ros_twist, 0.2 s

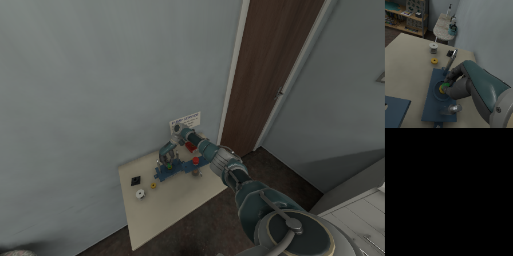R 577 -135 964, -31 9 -95, 24 97 1, 6, tips 16 35 124, 21 56 126, 4 56 125, -13 50 122, -28 52 109. Base. Camera 128 -45 1620, 66 -37 -66, -49 -87 0

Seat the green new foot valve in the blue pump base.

twist: {linear: {x: 0.000, y: 0.003, z: 0.018}, angular: {x: 0.00, y: 0.00, z: 0.00}}
gripper: {position: 0.000}
thumb: {thumb_x: 0.000, thumb_y: 0.000, thumb_z: 0.000}
index: {index_x: 0.000, index_y: 0.000, index_z: 0.000}
middle: {middle_x: 0.000, middle_y: 0.000, middle_z: 0.000}
ring: {ring_x: 0.000, ring_y: 0.000, ring_z: 0.000}
little: {little_x: 0.000, little_y: 0.000, little_z: 0.000}
cmd_vel: {linear: {x: 0.000, y: 0.000}, angular: {z: 0.00}}
